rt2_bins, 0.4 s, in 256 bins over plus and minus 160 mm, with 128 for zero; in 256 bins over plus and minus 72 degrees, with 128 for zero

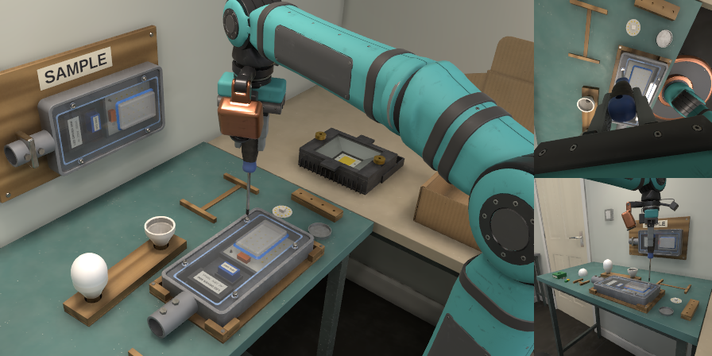R 534 23 224, 0 0 -100, -65 -76 0, 31. Camera -263 468 751, 71 -43 -55, -49 -87 5

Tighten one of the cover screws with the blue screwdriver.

0 128 128 123 128 128 111 204
